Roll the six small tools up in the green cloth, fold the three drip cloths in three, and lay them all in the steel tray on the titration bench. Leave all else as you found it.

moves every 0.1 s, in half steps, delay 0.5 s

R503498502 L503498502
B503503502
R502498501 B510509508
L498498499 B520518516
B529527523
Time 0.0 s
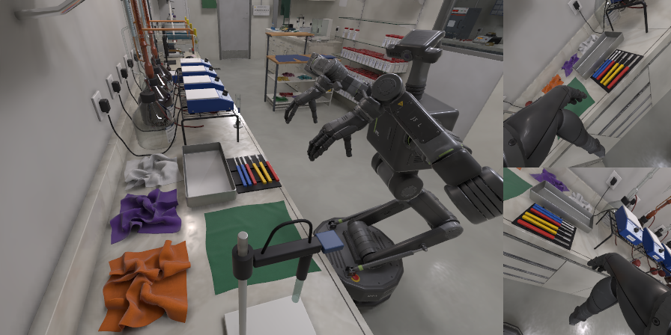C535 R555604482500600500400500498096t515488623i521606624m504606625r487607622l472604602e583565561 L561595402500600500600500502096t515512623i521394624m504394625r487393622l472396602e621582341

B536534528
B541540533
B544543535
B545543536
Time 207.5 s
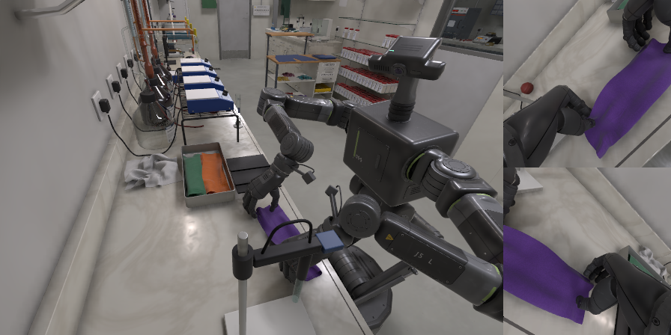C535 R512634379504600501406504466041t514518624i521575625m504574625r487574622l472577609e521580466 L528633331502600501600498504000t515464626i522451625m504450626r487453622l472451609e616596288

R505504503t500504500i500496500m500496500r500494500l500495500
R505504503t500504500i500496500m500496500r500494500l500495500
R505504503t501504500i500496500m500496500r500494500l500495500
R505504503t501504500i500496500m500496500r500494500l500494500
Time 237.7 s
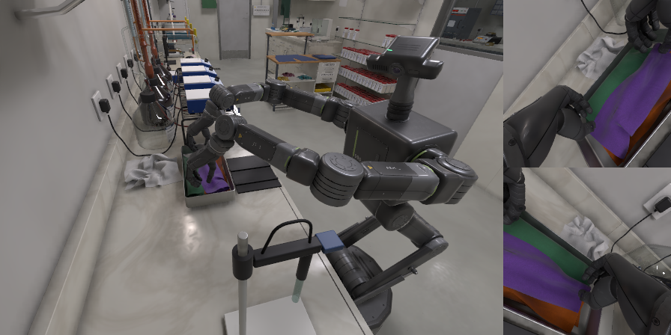C535 R453623453503600501404504474020t515530624i521564625m504564625r487565622l472567609e529584516 L463622403503600500600497495016t515468624i521438625m504438625r487437622l472436610e549582353

R487482488498500506500 L512480469
R492490494 L509488484
hold
hold
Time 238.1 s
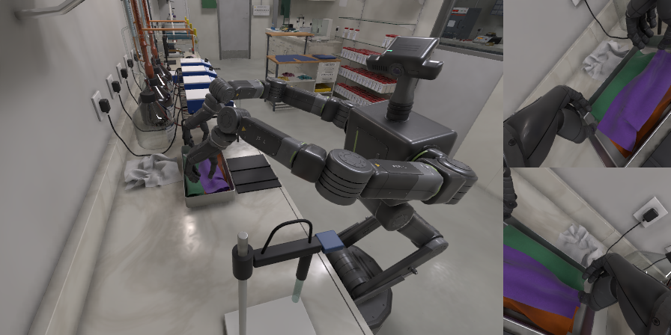C535 R450616451498600500404498474023t515528624i521566625m504566625r487567622l472569609e528582514 L465615399501600500600499495024t515472624i521434625m504434625r487433622l472431609e551577349

hold
R509500501i500499500r500497500l500497500 L507498487502500501500
R517504504501500498500t501505499i500497499m500499500r500494500l500494500 L511498474502498501500t500499500i500501500m500501500
R521508508501500496500t500501500i500498500m500498500r500498500l500498500 L512498462t500496499
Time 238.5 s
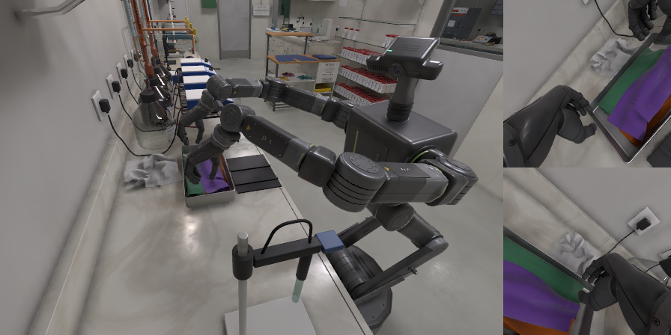C535 R446612449494600499404494474023t515528624i521566625m504566625r487567622l472569609e527581511 L467611393500600500600500497024t515473624i521434625m504434625r487433622l472431609e553576343

R521510508502500494500t500503500i500495500m500495500r500495500l500495500 L515498459500498500500t500499500r500501500l500501500
R519512511502502494500t500502501r500495500l500496500 L517498453499498502500t500497500
R520514510502500494500i500495500m500495500l500495500 L516498450500496503500t500501500
R519514508t500503500i500495500m500495500r501494500l500494500 L518498447t500498500i500501500m500501500e522498459
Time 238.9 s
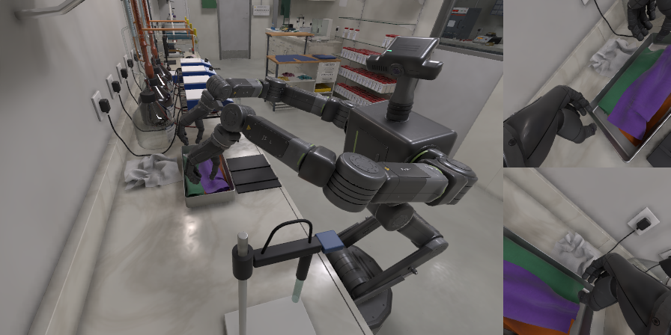C535 R446612449494600498404494474023t515528624i521566625m504566625r487567622l472569609e527581512 L467611393500600500600499497024t515473624i521434625m504434625r487433622l472431609e554576342

R514514505501500498500t500505500i500495500m500495500r500495500l500494500 L518498447500498500500t500501500r500501500l500501500
R509516504i500495500m500495500r500494500l501494500 L517498448500496500500t500498500
R506520502t500504500i500495500m500495500 L515500452500496500500t500501500
R503518500t500505500i500495500m500495500 L514500453500496500500t500498500
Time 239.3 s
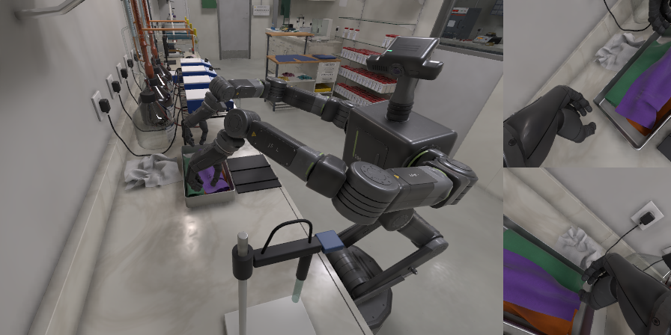C535 R451615451498600500403498474016t515531624i521561625m504562625r487560622l472562609e529581515 L470611383500600500600500499021t515470624i521435625m504435625r487434622l472432610e557576335

R503518500m500496500l500499500 L515500454500496500500t500501500i500501500m500501500r500501500l500501500
R504518501t500505500 L516502450500496500500t500498500
R506516502t500502499i500498499 L516504450500496500500t500501500
R506514499t501507498i499494498m500498499r500496500l500496500 L515506452500496500500t500498500
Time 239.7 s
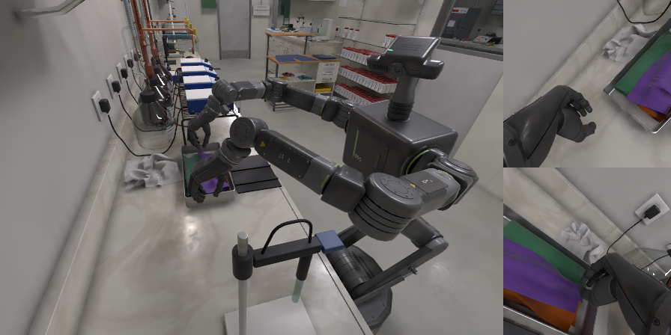C535 R453619453500600500403500474005t515535624i521556626m504556625r487553622l472555609e530583517 L473611372499600500600501501019t515470624i521436625m504436625r487435622l472433610e562577326

R506516499t501511496i499492497m500497498 L514508453500496500500t500494499i500502500m500502500l501501500e519502477
R506516499 L513508458500496500500t500500501i500499500m501500500
R504514501 L512504462500496500500t500497500i500502500m500501500r500501500
R504510501 L511504471t500503500i500500501
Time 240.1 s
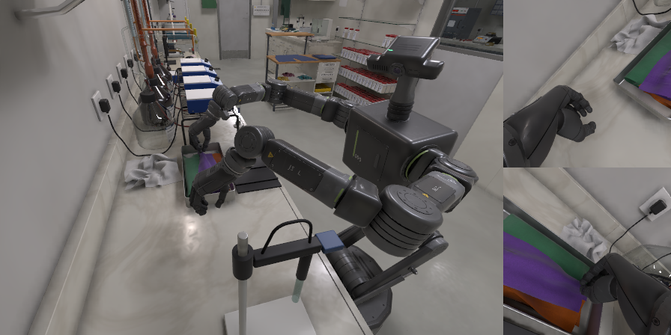C535 R454624453500600500403500474000t515540625i521552626m504551625r487551622l473553609e530585518 L476611362499600500600501504018t515469624i521436625m504436625r487436622l472434610e566578319

R504510501 L508504479500498500500t500502500i500501500
R504508501 L505500489
R502508501 L502498497
hold
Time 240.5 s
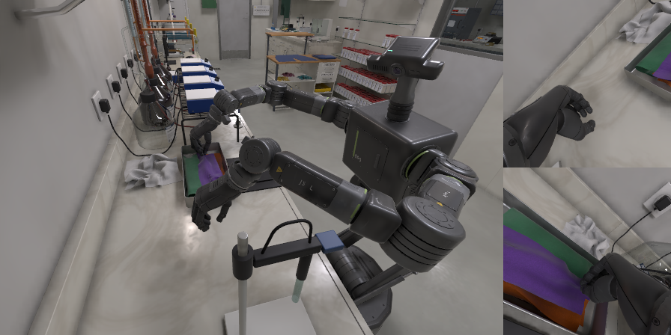C535 R454628453500600500403500474000t515542624i521551626m504549624r487547622l472549609e530587519 L479613352499600500600501507013t515466624i521437625m504438625r487436622l473435610e571579313

hold
R500494500
R501486498
R500474497
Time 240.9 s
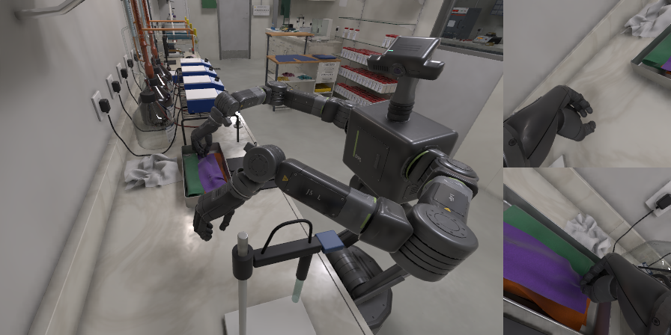C535 R455629453500600500403500474000t515542624i521551625m504549623r487547622l473549609e530587519 L480614347499600500600501509015t515468624i521438625m504438625r487437622l473435610e574580310

R498464496499500502500
R497460493
R494460491499500502500
R488462489499500504500
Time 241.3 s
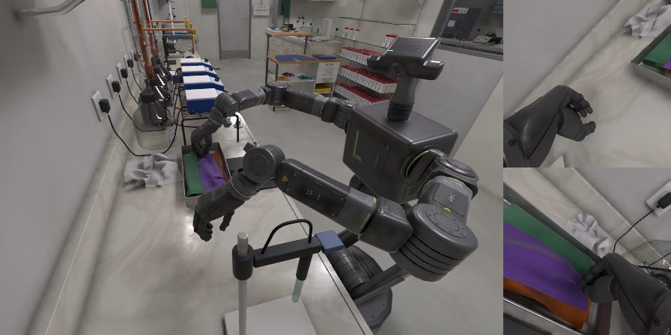C535 R455630453500600500403500474000t515542624i521550625m504548623r487547622l473549609e530587519 L480615347499600500600501509016t515468624i521438625m504438625r487437622l473435610e574580311

R482464487500500507500
R476466483499500509500i500494498r500504500l500504500e490482476
R472468480497500508500
R475472480497500508500
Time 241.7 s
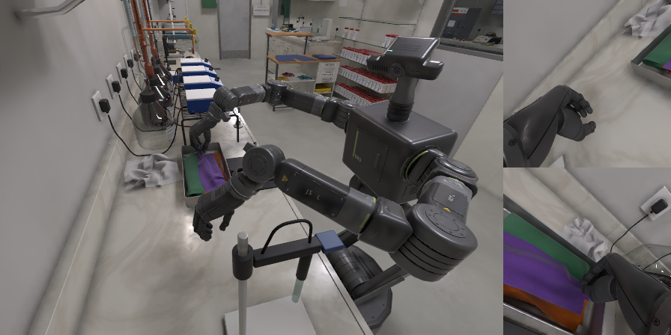C535 R454625453499600500403499474000t515542624i521551625m504549624r487547622l473549609e530585518 L480615347499600500600501509016t515468624i521438625m504438625r487437622l473435610e574580310

R479480485499500509500t501502499i499497499m500500501
R489488492
hold
hold
